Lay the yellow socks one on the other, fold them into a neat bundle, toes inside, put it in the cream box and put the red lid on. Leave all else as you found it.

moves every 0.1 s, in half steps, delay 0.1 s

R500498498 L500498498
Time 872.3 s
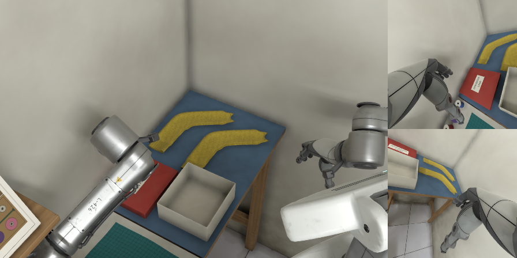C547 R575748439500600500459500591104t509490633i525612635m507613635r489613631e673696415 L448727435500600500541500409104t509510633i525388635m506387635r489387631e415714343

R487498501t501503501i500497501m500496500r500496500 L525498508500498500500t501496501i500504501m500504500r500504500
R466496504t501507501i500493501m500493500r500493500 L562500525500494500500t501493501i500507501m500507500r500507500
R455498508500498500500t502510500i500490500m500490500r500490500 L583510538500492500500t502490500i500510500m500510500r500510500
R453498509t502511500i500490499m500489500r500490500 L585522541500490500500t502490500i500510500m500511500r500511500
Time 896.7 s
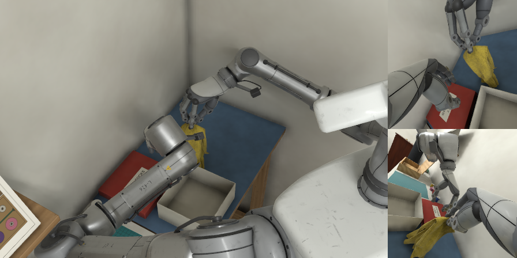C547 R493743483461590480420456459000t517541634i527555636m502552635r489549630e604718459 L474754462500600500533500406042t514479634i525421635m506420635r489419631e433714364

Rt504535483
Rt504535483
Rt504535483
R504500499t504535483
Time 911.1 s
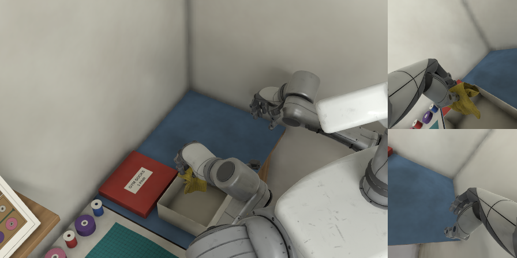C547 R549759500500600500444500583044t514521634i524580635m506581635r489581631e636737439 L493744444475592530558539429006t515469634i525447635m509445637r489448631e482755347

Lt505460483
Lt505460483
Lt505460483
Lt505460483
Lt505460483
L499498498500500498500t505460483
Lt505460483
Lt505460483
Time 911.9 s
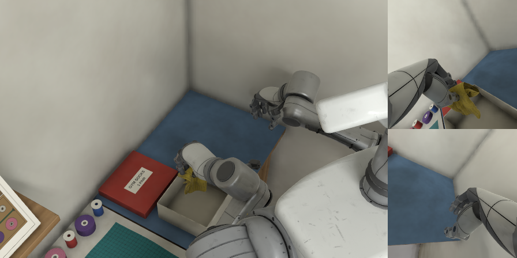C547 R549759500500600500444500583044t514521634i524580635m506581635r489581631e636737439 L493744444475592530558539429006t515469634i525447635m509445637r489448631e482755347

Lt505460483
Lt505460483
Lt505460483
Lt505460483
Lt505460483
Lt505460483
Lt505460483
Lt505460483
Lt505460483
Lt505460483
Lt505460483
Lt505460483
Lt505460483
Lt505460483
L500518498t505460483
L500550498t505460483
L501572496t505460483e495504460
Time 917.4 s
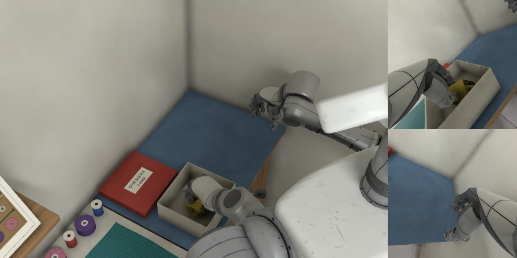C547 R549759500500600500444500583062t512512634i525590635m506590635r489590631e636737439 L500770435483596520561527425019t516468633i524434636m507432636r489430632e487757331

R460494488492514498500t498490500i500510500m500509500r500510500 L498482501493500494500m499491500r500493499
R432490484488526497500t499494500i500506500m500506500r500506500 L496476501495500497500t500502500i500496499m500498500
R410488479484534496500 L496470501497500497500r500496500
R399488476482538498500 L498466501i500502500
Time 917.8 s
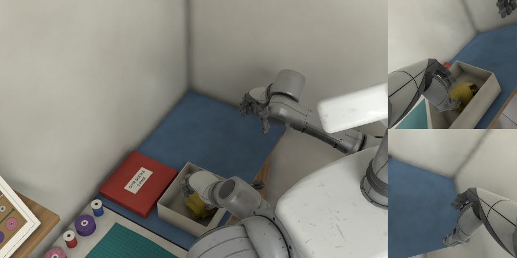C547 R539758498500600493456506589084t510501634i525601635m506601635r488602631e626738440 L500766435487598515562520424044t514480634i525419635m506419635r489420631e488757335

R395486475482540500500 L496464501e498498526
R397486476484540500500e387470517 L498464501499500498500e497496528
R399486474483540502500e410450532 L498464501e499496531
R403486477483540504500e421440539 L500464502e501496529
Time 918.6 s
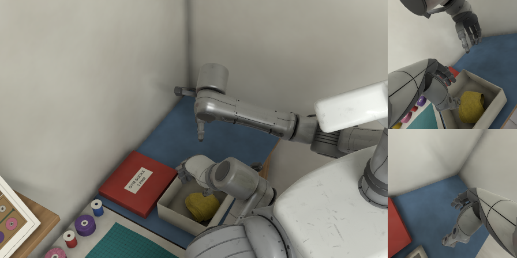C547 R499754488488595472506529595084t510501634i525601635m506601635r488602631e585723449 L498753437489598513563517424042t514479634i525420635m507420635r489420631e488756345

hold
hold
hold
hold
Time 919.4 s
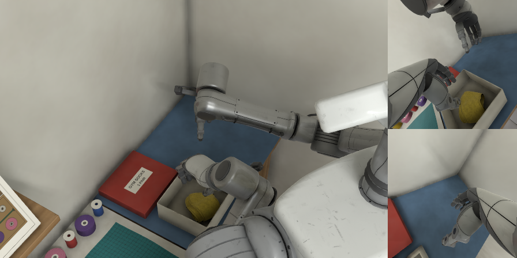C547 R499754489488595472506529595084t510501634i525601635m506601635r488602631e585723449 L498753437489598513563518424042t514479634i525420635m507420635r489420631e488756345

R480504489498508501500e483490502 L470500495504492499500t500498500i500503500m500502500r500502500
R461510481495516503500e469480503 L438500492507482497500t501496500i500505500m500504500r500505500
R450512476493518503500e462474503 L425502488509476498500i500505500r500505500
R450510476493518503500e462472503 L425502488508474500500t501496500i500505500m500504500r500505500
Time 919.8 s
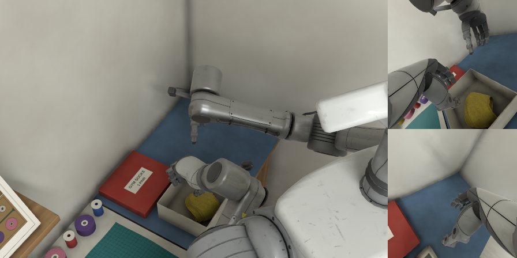C547 R494755486484594470512532594084t510501634i525601635m506601635r488602631e582721449 L490753436489598515569519430037t514476634i525424635m507423635r489423631e487756343

R454512477493518504500e463474501 L427502489508476500500i500505500m500504500r500505500
R454512477493518504500e463474500 L428502491508476500500t500497500i500505500m500504500r500505500
R456510479495518505500e464474498 L430504492510476500500t500497501i500505500m500504501r500505500
R456510477495518505500e462476495 L432506490510476502500t500497501i500505500m500504501r500505500
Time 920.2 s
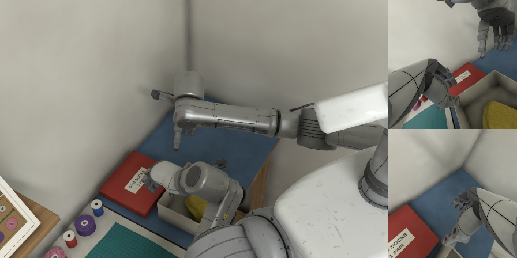C547 R483758482478592468524537590084t510501634i525601635m506601635r488602631e574716450 L474754434487597519581522445028t515473634i525430636m507427635r489429631e483756338

R458510480495518505500e462482485 L434512491508478502500t501496500i500505500m500505500r500505500
R459510480495516505500e459486480 L438520492506480501500t501494500i500506500m500506500r500505500
R461510481495514505500 L440524492508480502500t501494500i500506500m500506500r500505500
R463508481497514505500e465484483 L442530493507480504500t501495500i500506500m500505500r500505500
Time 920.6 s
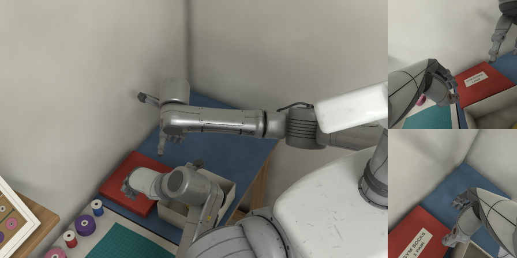C547 R473761478471590467534542585084t510501634i525601635m506601635r488602631e566712447 L460758433483596522588525460016t516467634i525437636m507433636r489435631e481755334

R467508482497514505500e469478491 L446536493507482504500t501495500i500506500m500506500r500505500
R469508482497514505500e471476493 L448540494505482503500t501495500i500506500m500506500r500505500
R467506482497514505500e467472492 L448542492505482503500t501495500m500506500r500505500
R471506485497514503500e469472493 L454538493505484503500t501495500m500506499r500504500
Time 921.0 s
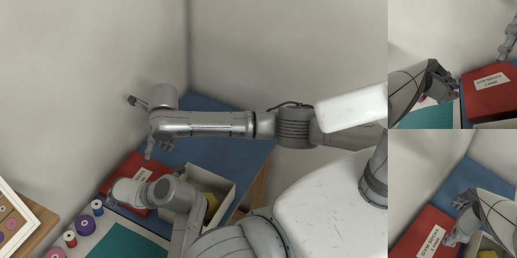C547 R465763474465588468540545579084t510501634i525601635m506601635r488602631e559708445 L447766432478595524592528473003t517461635i525444636m507441636r489441631e480755330

R483502492e479480493 L472524496t501495500
L492508498502496500500t501495500m500502500
R504498499500500502500 Lt500495498i499503498m500501499
R505498497 Lt501485494i498509496m499504498
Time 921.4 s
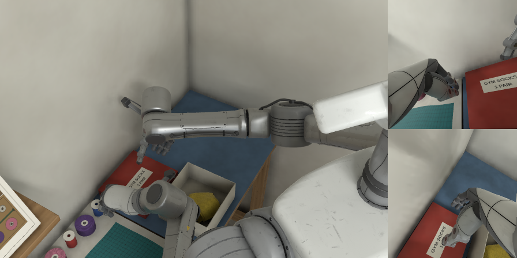C547 R461764473462587469544546577084t510501634i525601635m506601635r488602631e555704444 L442770431476594525594529479000t517457635i525445636m507445635r489445631e480755329

Lt502483494i498510496m499505498
Lt501490497i498506498m500503499
Lt500498499i499502499m501500500
Lt500500499i499502499
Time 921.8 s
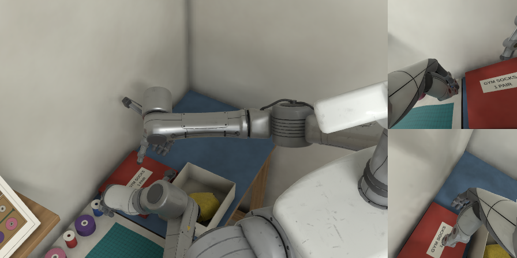C547 R461764472462587469544547577084t510501634i525601635m506601635r488602631e556705444 L442770431476594525594529480000t518454634i525445636m506447635r489445631e480755329

R504496499 L504496499t500499499
hold
hold
hold
R499520496e489494495 L503520505
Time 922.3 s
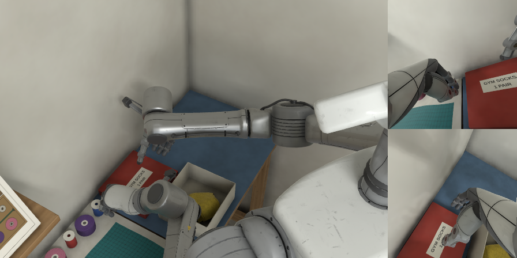C547 R461764472462587469544547577084t510501634i525601635m506601635r488602631e556705444 L442770431476594525593529479000t518456634i525445635m507446635r489445631e480755329

R496540493e484492490 L506540510t501497499
R494536490e486492490 L507536512
R496520489e487492495 L508520510
R498506489e489492495 L508506510i499503499
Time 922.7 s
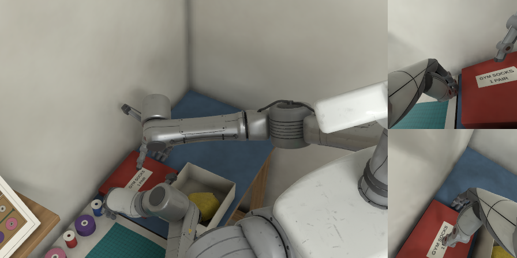C547 R460770471462587468544547577084t510501634i525601635m506601635r488602631e554704443 L443776433476594524594529480000t518456634i525445635m507446635r489445631e481756329

R498496489e490490498 L508498508
R500480492e495480511 L507480506
R501462496m500499500e501468523 L504462501t500496499
R502442499e502450533 L504442501
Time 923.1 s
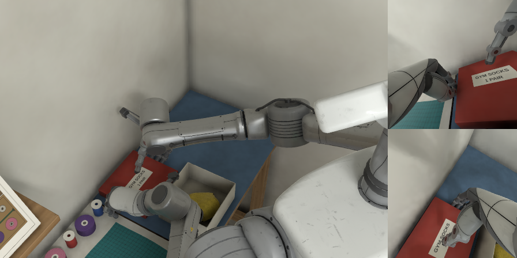C547 R459770470462587469544547577086t510501634i525602635m506603635r488603631e554702444 L444776435476594524593529480000t518456634i525445635m507446635r489445631e482756331

R503428497i500499500m500497500e502446533 L504428501
R503420497r500499500e504454528 L504418501
R503424497i500498501m500496500e499462520 L502422500t501497499
R501450496r500498500e494476509 L502448500
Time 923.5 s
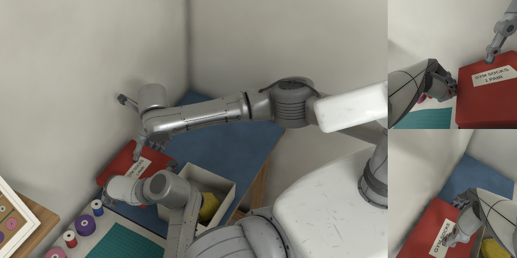C547 R459757470462587469544546577086t510501634i525602635m506603635r488603631e556692451 L444763435476594525594529480000t518455634i525445636m507446635r489445631e480755335

R500480498m500496500
R501496496m500496500 L504492501
Lt501491497i499506497m499502499
R508498494i501498500r500499501 L509496498t502478491i497513494m499505497
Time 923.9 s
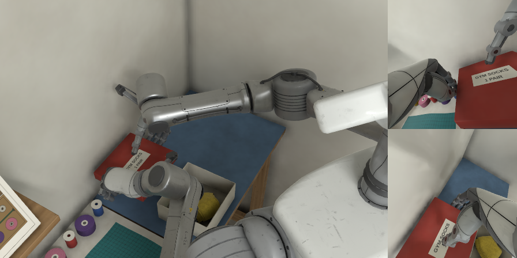C547 R459750470462587469544547577085t510501634i525602636m506602635r488602631e556689453 L444757435476594524594529480000t518455634i525445636m507446635r489445631e479755337

R531496481500500498500m500496500 L534498485502502499500t504467483i495520490m499509495
R559494467501500496500i500498499 L563498470t504467482
R574492458503500497500 L579496461503500497500t504469483e539512472
R578494455501500496500m500495500r501499500 L581498462503500495500t503471484e541510473
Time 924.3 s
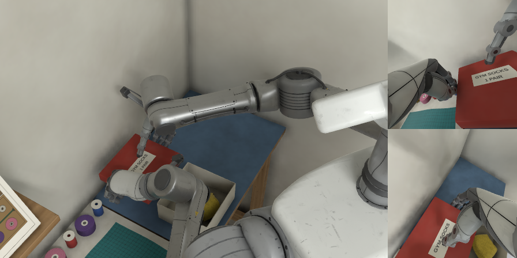C547 R465750467463588470545545577085t510501634i525601635m507602635r489602632e562690457 L449757431477594525594528479000t519450632i526444636m506449633r489445631e483756335

R574496456501498496500 L579500463503500495500t503472485e543510473
R572496457501498496500 L577500463503500495500t503472485e548510472
R572496455501500496500r500499500 L577500461503500495500t505476486i495519491m499505497e548508472
R574494456501500494500i500498501 L579500461t503484492i496514494m499502499e548506470
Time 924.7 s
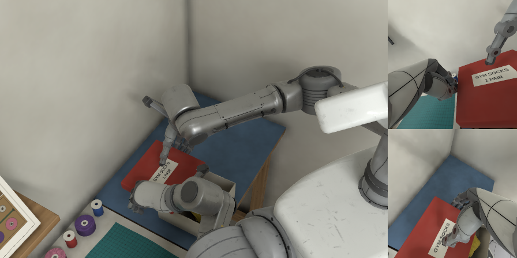C547 R481749458465590472545542579085t510501634i525601635m507602635r489602632e574695463 L465757423480594528595526480000t519449632i526444636m506450633r489445631e492758328

R576494456i500499501 L579500461503500497500t502492495i498510496m500500501e548504470
R569496461499498496500r499500500 L574502464503500495500t502491496i500512496m500499501e546502470
R543512473499500496500 L549514477t504479489i496518492m500504498e529500474
R517526490 L522526493t506472485i495521490m500506496e510498482
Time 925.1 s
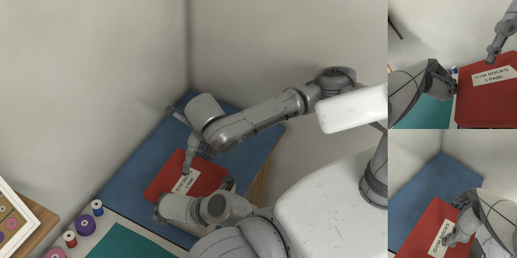C547 R496748450468591474547539579085t510501634i525601635m507601635r489601632e585698466 L481757415482594530595524481000t518451632i526443636m506449634r489445631e502759320

R511524498 L516522504
R516514500497498503500r500498500 L523510507500502500500i492517491
R524516504495498513500m499495500 L523502506497500512500t503474486i494522490
R522524503493500523500 L518502502494500523500t503474486i495523489
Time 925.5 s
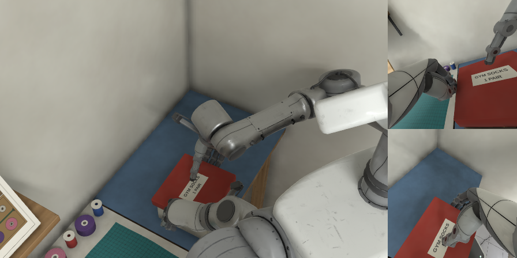C547 R500752449469591474547539579085t510501634i525601636m507601635r488602632e588700466 L485761415483594530595524481000t519448631i525442636m506451632r489445631e504759318

R513526499493500519500 L510508502495500519500t504482490i495518492m499502499
R503524497498500510500 L504516501t502491495i496512495m500499501
R495522495e503508497 L498520500t500499499i497507498m500497502
R495518495i499497501m500494501 L498518500t499507501i498502500m501495503
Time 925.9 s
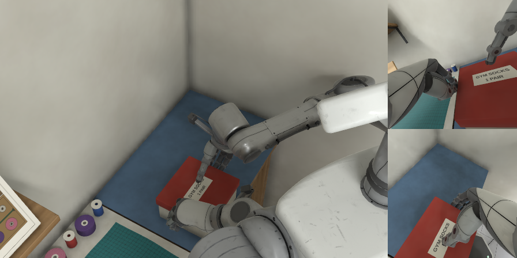C547 R503757450459586471542546578085t510501634i525602635m506602635r489602631e598705466 L487763415471592527592534481000t519448631i528443636m506451632r489445631e504759318

R497510495 L502510500
Ri499497500 Lt499505500m500496502
Rm500494500 Li500502499
L502500500m500495502
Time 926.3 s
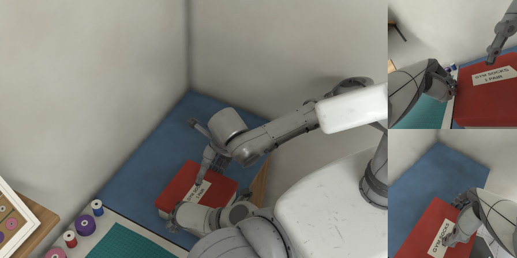C547 R502759450459586471542546578084t510501634i525601636m506601636r489602631e598706465 L487766415472592527592534481000t518452631i526443637m506451633r489445631e504759317

Ri500498500
Lt502488495i498508496m500501499
Lt505474488i496514493m499507496
Lt506469485i495517491m499509495
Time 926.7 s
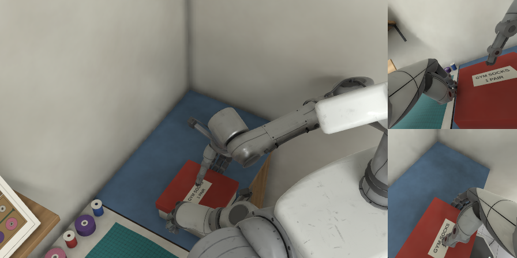C547 R503760450459586471542546578084t510501634i525601635m506601636r489602631e598706465 L486766415472592527592534481000t518455631i526446635m506447635r489445631e504759317

hold
R497500495m500494500
Li495522489m501502499
Lt505476487i495523489
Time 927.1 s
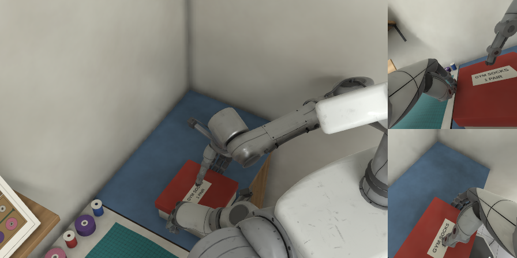C547 R502760450459586471542546578084t510501634i525601635m506601635r489601631e598706465 L487766415472592527592534481000t519447630i525442637m505454630r489445631e504759317

hold
Lt502475487i495524488
R499498498 L500498498t502476488i495524489
R504496507i501498501 L496496491t500490494i497513494m500492502r500493501e489498495
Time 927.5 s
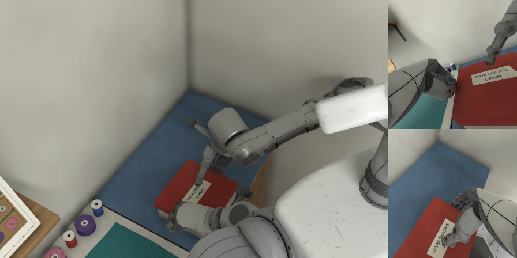C547 R502760450459586471542546578084t510501634i525601635m506601635r489601631e598706465 L486766415472592527592534481000t519446630i526441637m506454631r489445631e504759317

R506488518 L490488483t496515502i499492500m501477505r500485501
R498466524i501500500 L479466485t494534504i498477499m501465506r500473501
R484442523i500502500m500503500 L473442492i499478499m500473503r500480499
R476428523m500505500 L471426499t496524502i499482500m500485500e483504539
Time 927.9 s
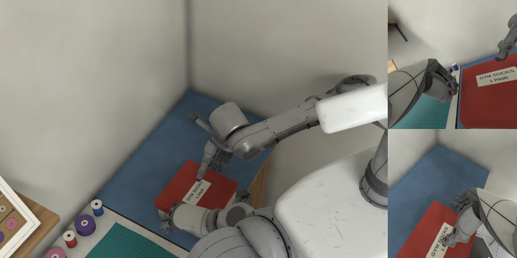C547 R503756453458586471542547578081t510501634i526599636m506596635r489601631e599704467 L484763413472592527592534481009t517458632i526434636m507433636r489430633e502758315

R472420524i499501500 L471422501i500493500m500494499r500495499e480504551
R472418524 L469420501e482502559
R475424521 L473424500e483502562
R485452511 L484452500e488500542
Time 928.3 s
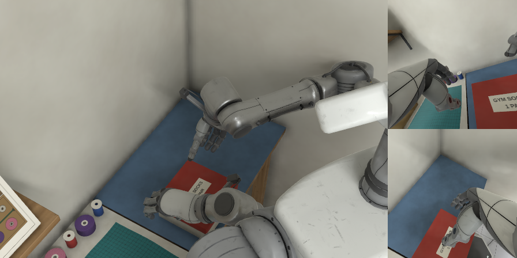C547 R497741459458586471542547578084t510501634i525601636m506601635r489601631e593695470 L478747413472592527592533480049t513482634i525416636m507417635r489417631e499759325

R495482503 L496482499
hold
hold
hold
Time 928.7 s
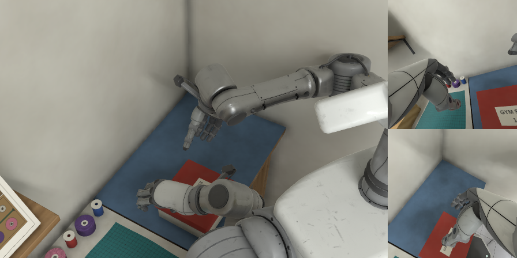C547 R495735460459586470542547578084t510501634i525601636m506601635r489601631e591691470 L475741413472592527592534480050t513482634i525416636m507416635r489416631e497759330

hold
R502498499
hold
hold
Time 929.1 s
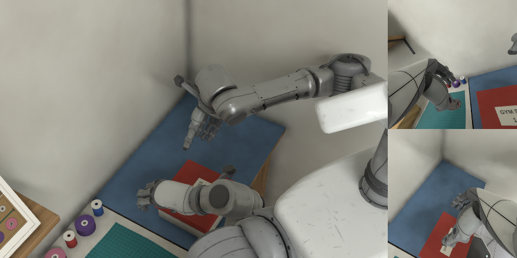C547 R495735460459586471542547578084t510501634i525601636m506601635r489601631e591691470 L475741413472592527592534481050t513482634i525416636m507416635r489416631e497759330

hold
hold
hold
hold
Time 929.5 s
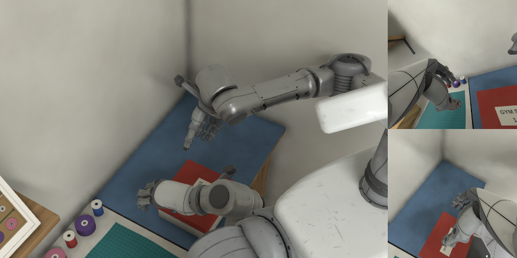C547 R495735460458586471542547578084t510501634i525601636m506601635r489601631e591691470 L475741413472592527592534481050t513482634i525416636m507416635r489416631e497759330

done
